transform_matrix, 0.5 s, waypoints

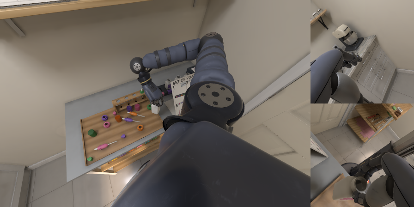R 295 -344 217, 2 -1 -100, -99 15 -3, 25, tips 15 26 124, 24 66 126, 7 65 125, -10 43 56, -22 42 51. L 429 420 386, 32 11 -94, -88 -32 -34, 96, tips 15 12 123, 21 -106 124, 4 -106 125, -13 -107 122, -28 -104 102. Base. Head -54 55. Camera 93 -58 701, 34 -46 -82, -81 -59 0
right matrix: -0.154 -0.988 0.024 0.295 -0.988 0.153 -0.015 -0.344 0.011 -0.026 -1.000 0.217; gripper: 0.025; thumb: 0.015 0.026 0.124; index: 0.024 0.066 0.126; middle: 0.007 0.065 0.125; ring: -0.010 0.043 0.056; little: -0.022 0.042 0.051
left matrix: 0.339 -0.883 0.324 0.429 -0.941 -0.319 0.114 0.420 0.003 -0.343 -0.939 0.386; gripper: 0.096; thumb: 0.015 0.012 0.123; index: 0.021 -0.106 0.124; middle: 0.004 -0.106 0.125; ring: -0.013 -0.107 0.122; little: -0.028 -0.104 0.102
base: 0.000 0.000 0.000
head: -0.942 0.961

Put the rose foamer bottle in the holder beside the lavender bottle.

right matrix: -0.647 -0.762 0.021 0.314 -0.762 0.646 -0.042 -0.378 0.018 -0.043 -0.999 0.220; gripper: 0.010; thumb: 0.016 0.039 0.121; index: 0.023 0.057 0.123; middle: 0.007 0.060 0.123; ring: -0.010 0.044 0.056; little: -0.021 0.041 0.051
left matrix: 0.339 -0.883 0.324 0.429 -0.941 -0.319 0.114 0.419 0.002 -0.343 -0.939 0.386
head: -0.941 0.961
